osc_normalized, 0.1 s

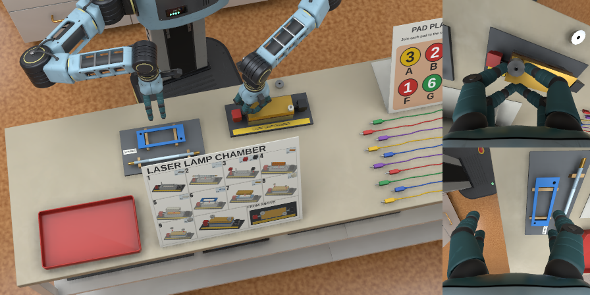R 348 -196 935, 1 0 -100, 98 -21 1, 112, tips 19 -66 131, 19 66 131, -19 66 131, -19 -66 131. L 463 71 892, 0 0 -100, -12 99 0, 21, tips 19 18 131, 19 -19 131, -19 -6 127, -19 5 127. Base. Camera 1239 -310 2625, -36 13 -92, 36 93 -1

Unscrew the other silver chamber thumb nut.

[0.000, 0.000, 0.000, 0.000, 0.000, 0.000, -1.00, 0.000, 0.000, 0.000, 0.000, 0.000, 0.000, 0.000, 0.000, 0.000, 0.000, 0.000, 0.000, 0.000, 0.000, 0.000, 0.000, 0.000, -0.034, 0.88, 0.000, 0.053, 0.019, 0.003, -0.075, 0.034, 0.000, -0.036, 0.016, 0.000, 0.030, 0.017, 0.000, 0.000, 0.000]
